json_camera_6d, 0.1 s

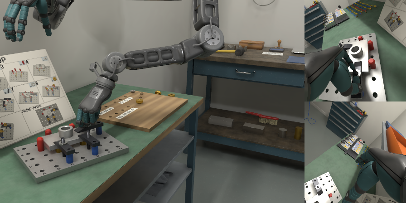R -318 -181 836, -1 95 32, -38 29 -88, 96, tips 15 -12 123, 21 106 124, 4 106 125, -13 107 122. L -211 79 1034, -13 87 47, 45 -37 81, 12, tips 18 -28 107, 18 -64 107, 6 -45 65, -10 -42 58. Base. Camera 471, 1 -95 -32
{"right": {"position": [-0.318, -0.181, 0.836], "rotation": [0.927, 0.132, -0.352, -0.375, 0.293, -0.879], "gripper": 0.096, "thumb": [0.015, -0.012, 0.123], "index": [0.021, 0.106, 0.124], "middle": [0.004, 0.106, 0.125], "ring": [-0.013, 0.107, 0.122]}, "left": {"position": [-0.211, 0.079, 1.034], "rotation": [-0.884, -0.317, 0.344, 0.450, -0.370, 0.813], "gripper": 0.012, "thumb": [0.018, -0.028, 0.107], "index": [0.018, -0.064, 0.107], "middle": [0.006, -0.045, 0.065], "ring": [-0.010, -0.042, 0.058]}, "base": [0.000, 0.000, 0.000]}

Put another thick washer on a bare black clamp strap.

{"right": {"position": [-0.318, -0.181, 0.836], "rotation": [0.927, 0.132, -0.352, -0.376, 0.293, -0.879], "gripper": 0.096, "thumb": [0.015, -0.012, 0.123], "index": [0.021, 0.106, 0.124], "middle": [0.004, 0.106, 0.125], "ring": [-0.013, 0.107, 0.122]}, "left": {"position": [-0.211, 0.078, 1.034], "rotation": [-0.884, -0.317, 0.344, 0.449, -0.370, 0.813], "gripper": 0.019, "thumb": [0.017, -0.022, 0.106], "index": [0.017, -0.071, 0.107], "middle": [0.006, -0.044, 0.070], "ring": [-0.010, -0.041, 0.063]}, "base": [0.000, 0.000, 0.000]}
